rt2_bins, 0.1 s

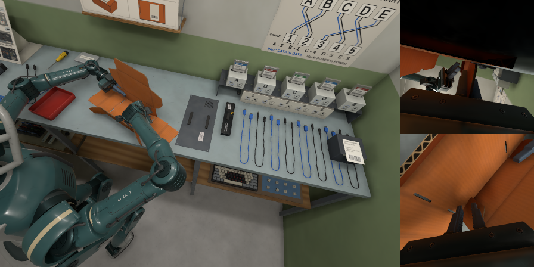R 530 -9 37, 50 33 -80, 30 80 52, 19. L 554 170 35, 5 -95 -31, 100 5 0, 3. Base. Camera 210 -493 779, 46 25 -86, 59 -81 8

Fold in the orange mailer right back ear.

0 120 124 139 127 137 129 250 128 128 128 128 128 128 254 128 128 128
